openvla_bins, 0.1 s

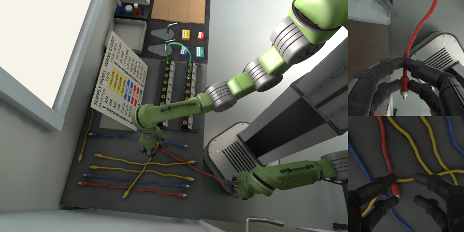R -88 141 921, 3 56 83, -59 68 -43, 23, tips 19 -19 146, 18 19 147, -18 19 147, -18 -19 146. L 264 299 891, -7 39 92, 10 -92 39, 0, tips 18 1 145, 18 -7 147, -18 -12 146, -18 9 145. Base. Camera 1776, 3 -39 -92

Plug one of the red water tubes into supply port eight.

130 126 130 137 123 121 46 128 128 128 128 128 128 128 128 128 128 128 128 128 128 128 128 128 128 0 128 128 128 128 128 128 128 128 128 128 128 128 128 128 128
